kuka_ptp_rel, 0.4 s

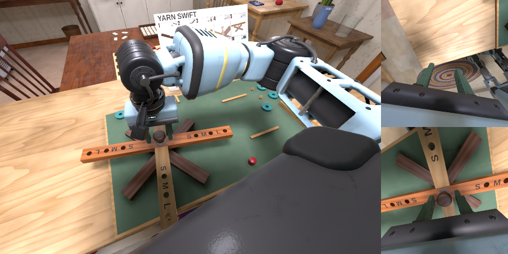R joints 114 29 -80 111 -92 98 100, 452 -90 912, 0 -1 -100, 33 95 0, 48. L joints 137 71 -86 118 105 -105 10, 415 354 1025, 0 0 -100, -63 -77 0, 50. Torso joints 371. Base. Head -30 51. Camera 192 -38 1266, 54 -32 -78, -51 -86 0

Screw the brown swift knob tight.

R: PTP_REL {A1 0.84, A2 0.33, A3 -0.67, A4 0.27, A5 0.47, A6 -0.79, A7 -47.15}
L: PTP_REL {A1 0.12, A2 -0.01, A3 0.07, A4 -0.02, A5 0.08, A6 -0.10, A7 0.02}
